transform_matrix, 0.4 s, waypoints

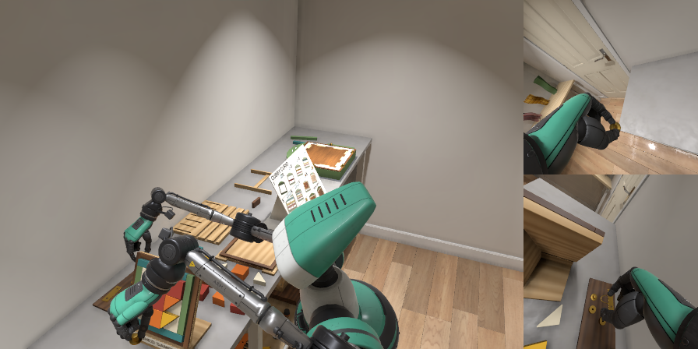R 647 -362 177, -1 0 -100, 78 62 -1, 14, tips 15 26 125, 15 67 126, 7 43 74, -10 40 66, -22 39 59. L 526 238 417, 0 1 -100, -98 -19 0, 1, tips 15 -36 125, 16 -59 125, 6 -45 62, -10 -43 56, -22 -42 51. Base. Camera 316 912 1089, -6 -90 -43, -100 7 0
right matrix: -0.623 0.783 -0.010 0.647 0.783 0.623 0.003 -0.362 0.009 -0.006 -1.000 0.177; gripper: 0.014; thumb: 0.015 0.026 0.125; index: 0.015 0.067 0.126; middle: 0.007 0.043 0.074; ring: -0.010 0.040 0.066; little: -0.022 0.039 0.059
left matrix: 0.193 -0.981 -0.004 0.526 -0.981 -0.193 0.006 0.238 -0.007 0.003 -1.000 0.417; gripper: 0.001; thumb: 0.015 -0.036 0.125; index: 0.016 -0.059 0.125; middle: 0.006 -0.045 0.062; ring: -0.010 -0.043 0.056; little: -0.022 -0.042 0.051
base: 0.000 0.000 0.000

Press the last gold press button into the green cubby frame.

right matrix: -0.642 0.767 -0.001 0.706 0.767 0.642 0.007 -0.335 0.006 0.003 -1.000 0.063; thumb: 0.015 0.027 0.125; middle: 0.006 0.043 0.074; little: -0.021 0.040 0.059
left matrix: 0.192 -0.981 -0.005 0.526 -0.981 -0.192 0.006 0.238 -0.007 0.003 -1.000 0.417; gripper: 0.000; thumb: 0.016 -0.046 0.121; index: 0.018 -0.047 0.121; ring: -0.011 -0.044 0.055; little: -0.021 -0.042 0.051
